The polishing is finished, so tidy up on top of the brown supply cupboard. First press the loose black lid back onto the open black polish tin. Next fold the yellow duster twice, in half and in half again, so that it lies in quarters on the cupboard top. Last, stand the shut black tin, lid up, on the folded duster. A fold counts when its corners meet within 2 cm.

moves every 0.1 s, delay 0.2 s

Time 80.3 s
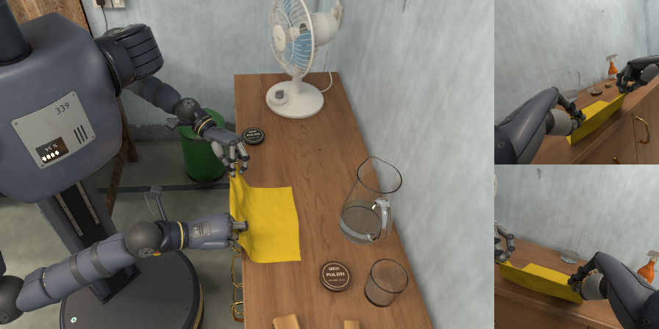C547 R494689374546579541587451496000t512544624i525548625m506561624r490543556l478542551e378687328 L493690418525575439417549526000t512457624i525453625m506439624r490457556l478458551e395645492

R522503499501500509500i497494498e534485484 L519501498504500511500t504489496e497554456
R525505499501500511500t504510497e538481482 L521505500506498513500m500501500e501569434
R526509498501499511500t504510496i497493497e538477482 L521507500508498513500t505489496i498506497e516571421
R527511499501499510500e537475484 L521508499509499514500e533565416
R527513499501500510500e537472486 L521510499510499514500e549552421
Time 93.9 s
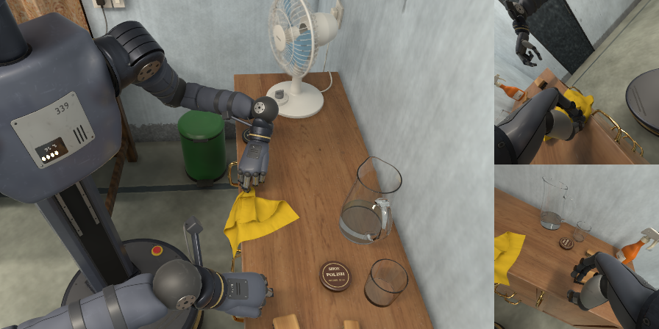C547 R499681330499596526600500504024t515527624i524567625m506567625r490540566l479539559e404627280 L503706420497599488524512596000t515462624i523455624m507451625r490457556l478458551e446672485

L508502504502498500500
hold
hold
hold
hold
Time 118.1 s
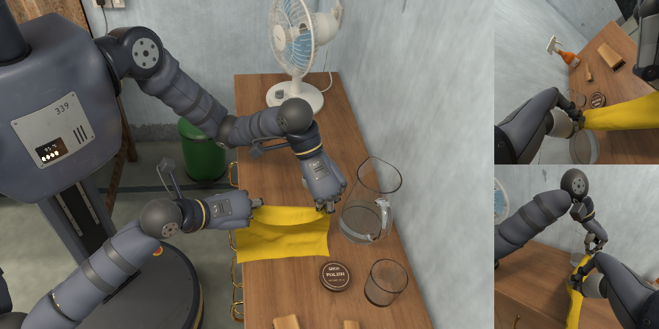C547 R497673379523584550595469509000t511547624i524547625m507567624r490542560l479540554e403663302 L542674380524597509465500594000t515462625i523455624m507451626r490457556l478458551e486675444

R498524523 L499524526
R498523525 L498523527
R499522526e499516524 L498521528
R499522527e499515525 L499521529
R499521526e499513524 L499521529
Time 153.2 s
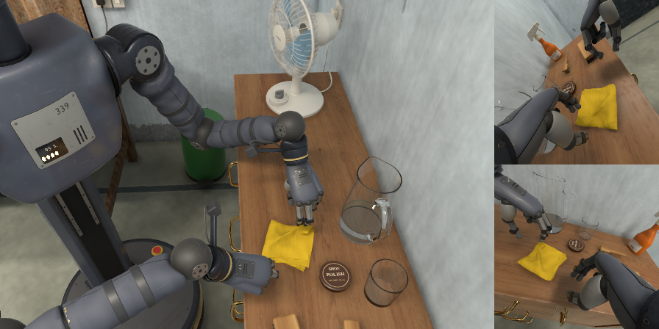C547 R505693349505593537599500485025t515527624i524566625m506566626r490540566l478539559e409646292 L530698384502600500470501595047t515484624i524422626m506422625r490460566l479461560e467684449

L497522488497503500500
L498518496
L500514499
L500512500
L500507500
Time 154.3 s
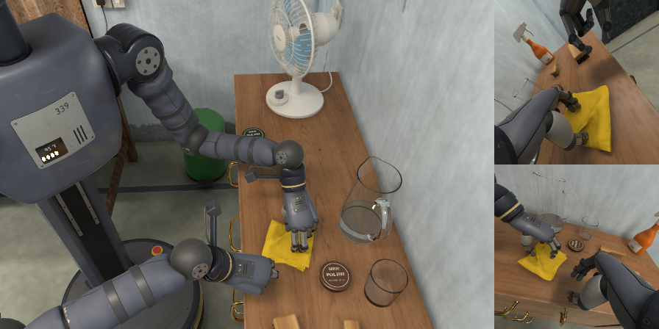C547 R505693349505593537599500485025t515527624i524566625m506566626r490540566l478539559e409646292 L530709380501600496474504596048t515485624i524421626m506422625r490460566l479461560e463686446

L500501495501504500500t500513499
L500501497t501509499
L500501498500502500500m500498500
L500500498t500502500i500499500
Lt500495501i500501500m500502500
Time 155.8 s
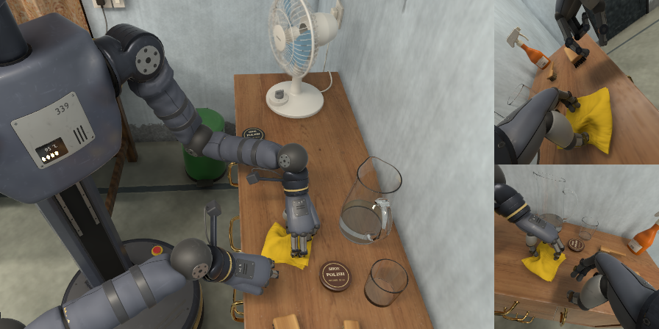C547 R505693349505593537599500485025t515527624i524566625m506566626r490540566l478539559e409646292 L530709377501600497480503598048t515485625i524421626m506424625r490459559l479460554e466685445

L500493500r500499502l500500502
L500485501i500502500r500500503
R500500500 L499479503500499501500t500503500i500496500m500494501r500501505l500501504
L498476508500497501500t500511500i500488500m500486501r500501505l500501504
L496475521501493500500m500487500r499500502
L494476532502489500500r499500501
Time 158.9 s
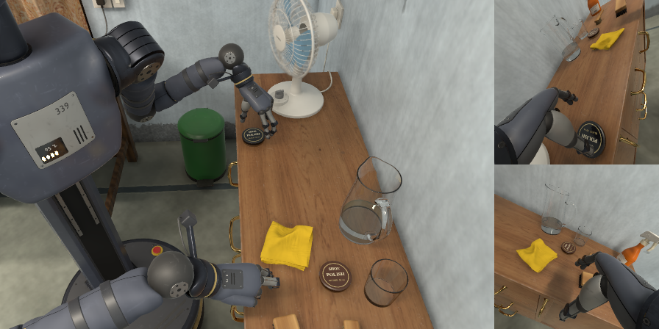C547 R499682336508596527600492502092t515493625i524600626m506600625r490540566l478539559e401637282 L506693472501600499422501562092t515507625i524400626m506400625r490460566l478461559e419677474

hold
L500500500
hold
hold
L500509500
L500519500
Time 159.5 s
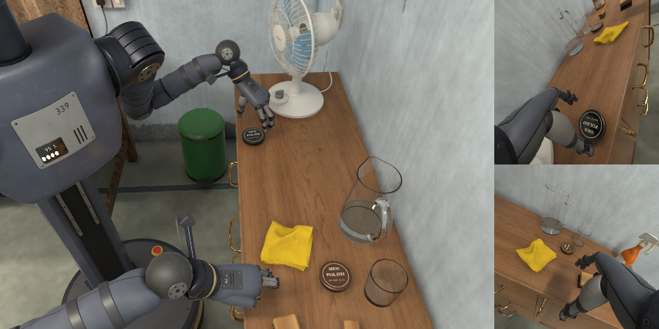C547 R499682336508596526600491503092t515493625i524600626m506600625r490540566l478539559e401637282 L505693475501600500420501560092t515507625i524400626m506400625r490460566l478461559e418676475

L500526500
L500528500
L500524500
L500517500
L500509500
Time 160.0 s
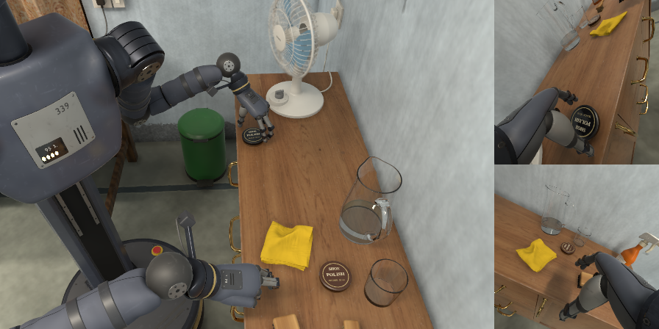C547 R499682336508596526600491503092t515493625i524600626m506600625r490540566l478539559e401637282 L505707476501600500420501560092t515507625i524400626m506400625r490460566l478461559e416678470

hold
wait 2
Lt500496500i500504500m500505500
hold
Li500503500m500505500
Lt500497500i500503500m500505500
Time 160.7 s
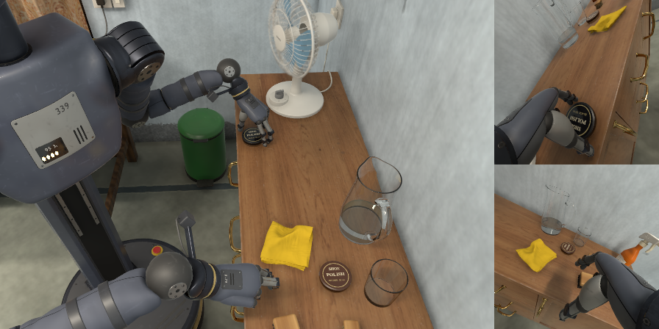C547 R499682336508596526600491503092t515493625i524600626m506600625r490540566l478539559e401637282 L505708476501600500420501560087t515504625i524402626m506402625r490460566l478461559e415679469

Lt500496500i500503500m500505500
Li500503500m500505500
Lt500497500i500503500m500505500
Lt500497500i500503500m500505500
Lt500499500i500503500m500500499
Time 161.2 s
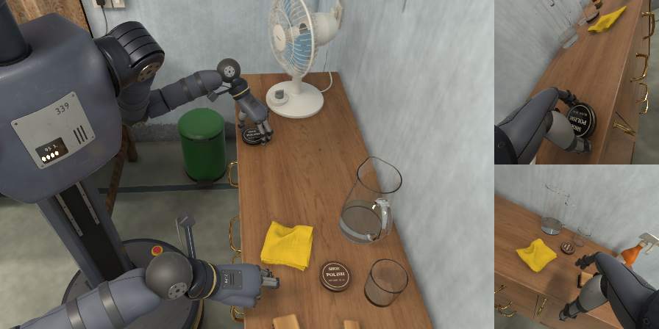C547 R499682336508596526600491503092t515493625i524600626m506600625r490540566l478539559e401637282 L505708476501600500420501560074t515499625i523409626m506411625r490460566l478461559e415679469

Lt500502500i500503500m500499500
Li500503500
Li500503500
Lt500501500i500503500
Li500503500
Lt500494501i500501500m500503500r500500499
Lt500487501i500504500m500506500r500500497l501500498
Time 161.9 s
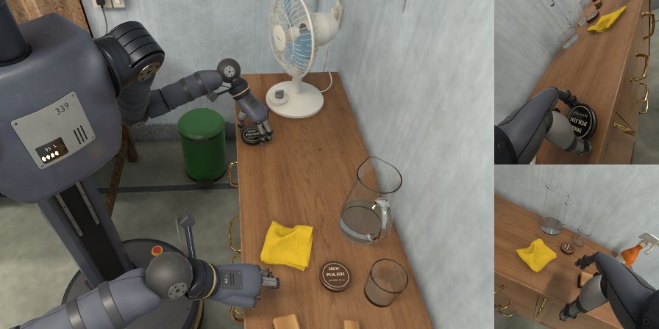C547 R499682336508596526600491503092t515493625i524600626m506600625r490540566l478539559e401637282 L505708476501600500420501560075t515502625i524413626m506410625r490460566l478461559e415679469

Lt501481501i500507500m500509499
Lt501484500i499509500r500500497l501499497
Lt501484500i499510500m500508499r500500497
Lr500500497l500500498
Lr500500497l500500498
Lr500500497l500500498
hold
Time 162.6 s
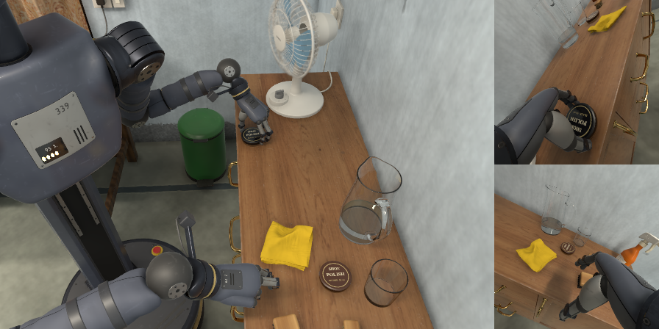C547 R499682336508596526600491503092t515493625i524600626m506600625r490540566l478539559e401637282 L505708476501600500420501560070t515498625i524413626m506413625r490460561l479460555e415679469

Lr500499498l500499498
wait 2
Lr499499498l500499498
hold
L500494500
L500484499t500484500r500498499
L501475493
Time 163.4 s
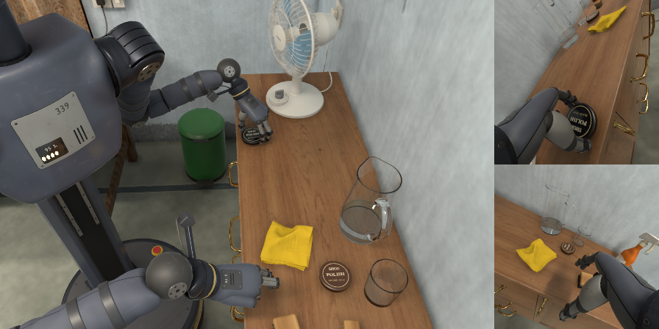C547 R499682336508596526600491503092t515493625i524600626m506600625r490540566l478539559e401637282 L505707476501600500420501560070t515498625i524413626m506413625r490459556l478458551e415679469

L504470483500502500500
L507476469500503500500
L510488456499504500500
L511497450499505501500
L512499448500505500500
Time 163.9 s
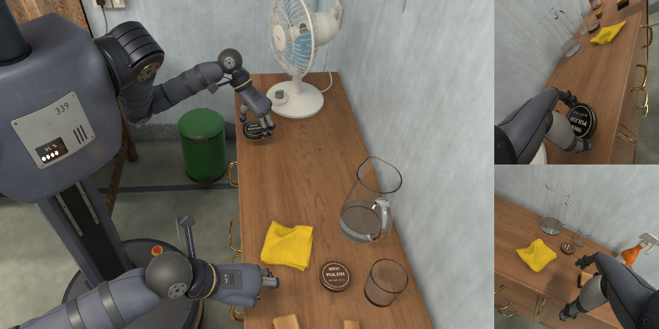C547 R499682336508596526600491503092t515493625i524600626m506600625r490540566l478539559e401637282 L508696463501600500423501564070t515498625i524413626m506413625r490457555l478458551e420679470

L512500448500505500500
L512500448500505500500
L512499448500505500500
L512499448499505500500
L512499448499505499500e525506485
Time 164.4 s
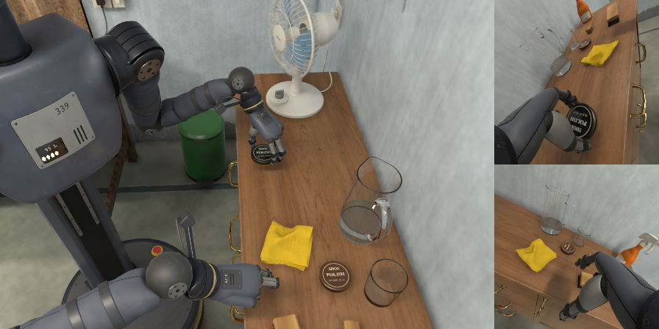C547 R499682336508596526600491503092t515493625i524600626m506600625r490540566l478539559e401637282 L515696434500600500429500571070t515498625i524413626m506413625r490457555l478458551e432685463

L512500448499506499500e526505485
L511500449500505500500e527505481
L511499449500505500500
L512499448499505500500
L512500448499505500500
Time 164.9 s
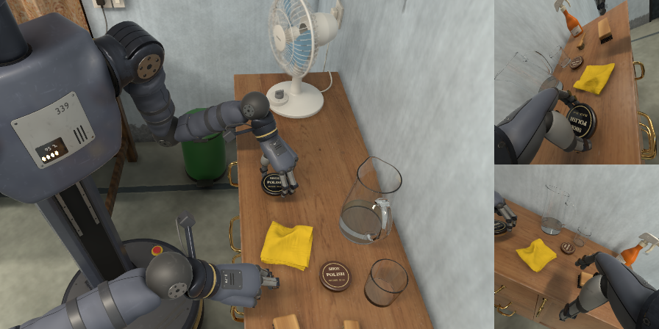C547 R499682336508596526600491503092t515493625i524600626m506600625r490540566l478539559e401637282 L522696406500600500437500578070t515498625i524413626m506413625r490457555l478458551e447688453

L511499448499505500500e527499477
L511499450499505499500e527497478
R500500500 L510499457500504499500e522497477
L507500468500503500500
L504500481499502500500t502484500
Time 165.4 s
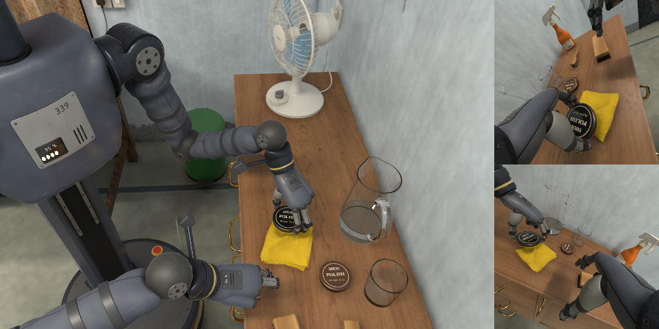C547 R499682335508596526600491503092t515493625i524600626m506600625r490540566l478539559e401637282 L528696378501600500444500583070t515498625i524413626m506413625r490457555l478458551e461687439

L501499492
hold
hold
hold
L501508500
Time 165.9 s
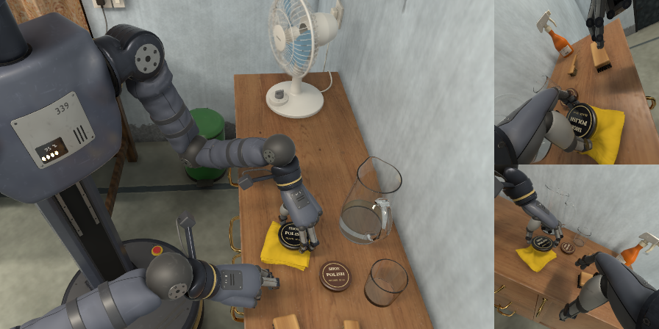C547 R499682335508596526600491503092t515493625i524600626m506600625r490540566l478539559e401637282 L529696373500600500446501584070t516498625i524413626m506413625r490457555l478458551e463687436

L501515500
L501519500
L501520500
L500517500
L500512500t500484500
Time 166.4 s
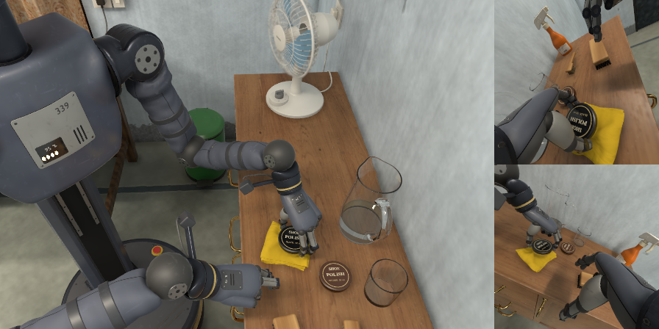C547 R499682335508596526600491503092t515493625i524600626m506600625r490540566l478539559e401637282 L530703373500600499446501584070t516498625i524413626m506413625r490457555l478458551e460688437

L500506500
hold
hold
Lt500488501i499507500m500505500
Lt500496500i500502500m500502500
Lt500501500i500499500m500499500
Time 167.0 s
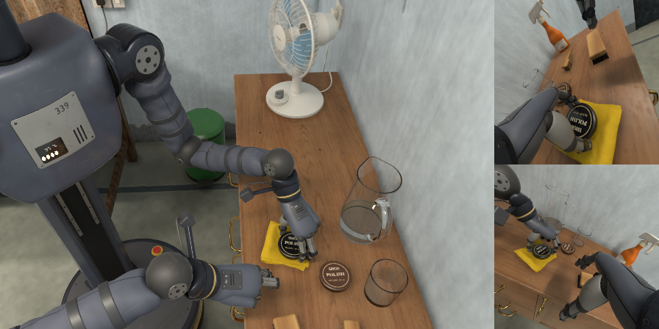C547 R499682335508596526600491503092t515493625i524600626m506600625r490540566l478539559e401637282 L530707373501600499446501584072t515499625i524412626m506413625r490457555l478458551e459688437

Lt500502500i500498500m500498500
Lt500503500i500497500m500496500
Lt500504500i500496500m500496500
Lt500506500i500491500m500490500r500502504l500502504
Lt500503500i500492500l500501503
Lr500502507l501502505
Lr500500504
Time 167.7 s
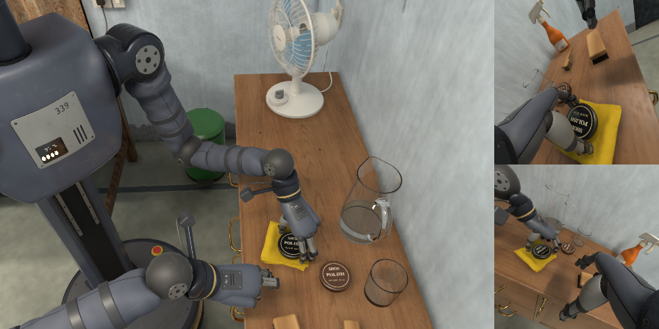C547 R499682335508596526600491503092t515493625i524600626m506600625r490540566l478539559e401637282 L530707373500600499446501584089t515507625i524402626m506402626r490459559l478460553e459688437

Lr500500502l500500502
Lr500500502l500500502
L500498500l500501502
L500489500r500500502l501501503
L500479500r500500502
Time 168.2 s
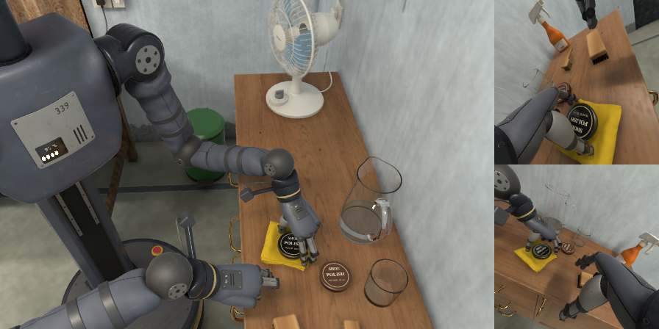C547 R499682335508596526600491503092t515493625i524600626m506600625r490540566l478539559e401637282 L530706373500600499446501584090t515506625i524401626m506401625r490459564l478461558e459688437

L498468504
L495462510
L491463522
L486469534
L483474540
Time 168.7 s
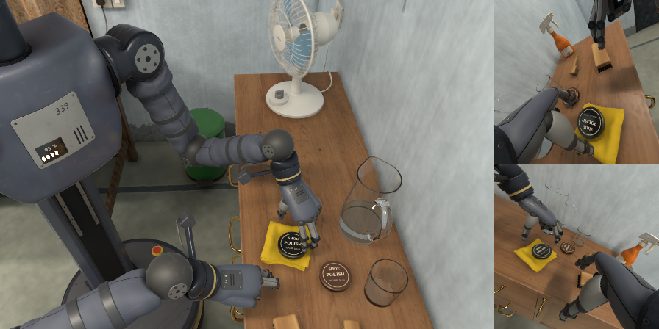C547 R499682335508596526600491503092t515493625i524600626m506600625r490540566l478539559e401637282 L528690378501600499445501584090t515506625i524401626m506401625r490459566l479461560e464687437

L483477540
L487483532
L491488521
L495494510
hold
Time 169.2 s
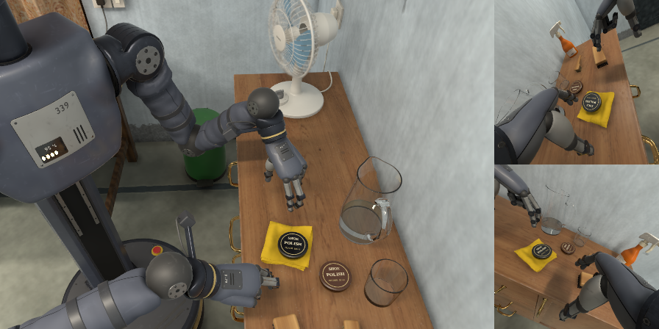C547 R499682336508596526600491503092t515493625i524600626m506600625r490540566l478539559e401637282 L520678396501600499446501584090t515506624i524401626m506401625r490459566l479461560e462686447

hold
L500500500
hold
hold
hold
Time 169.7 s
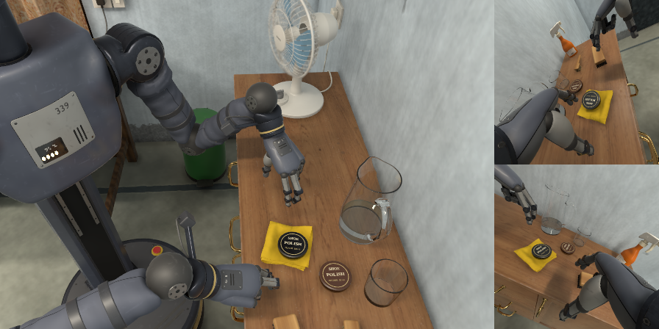C547 R499682335508596526600491503092t515493625i524600626m506600625r490540566l478539559e401637282 L520678397501600499446501584090t515506624i524401626m506401625r490459566l479461560e462686447

hold
hold
hold
hold
hold
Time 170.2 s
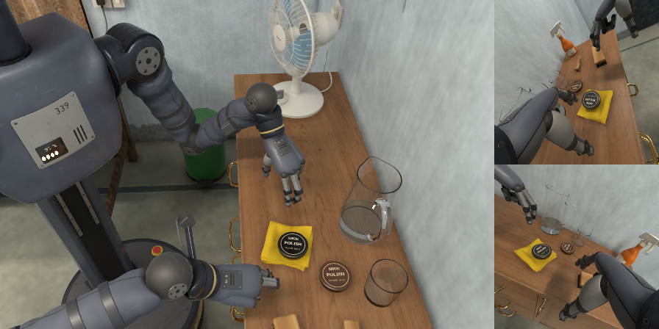C547 R499682335508596526600491503092t515493625i524600626m506600625r490540566l478539559e401637282 L520678397500600499446501584090t515506624i524401626m506401625r490459566l479461560e462686447

done
